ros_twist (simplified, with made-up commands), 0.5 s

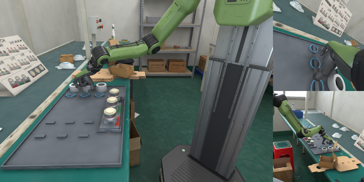R 479 -504 796, 1 -1 -100, 40 -92 2, 32, tips 16 14 108, 16 79 109, 6 44 74, -10 40 66. Base. Camera 790 221 1150, -62 -66 -43, -74 68 1

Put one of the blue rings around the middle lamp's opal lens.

twist: {linear: {x: 0.002, y: -0.001, z: -0.046}, angular: {x: 0.04, y: 0.00, z: 0.01}}
gripper: {position: 0.026}
thumb: {thumb_x: 0.001, thumb_y: 0.008, thumb_z: -0.005}
index: {index_x: 0.002, index_y: -0.010, index_z: -0.003}
middle: {middle_x: 0.000, middle_y: 0.000, middle_z: 0.000}
ring: {ring_x: 0.000, ring_y: 0.000, ring_z: 0.000}
cmd_vel: {linear: {x: 0.000, y: 0.000}, angular: {z: 0.000}}
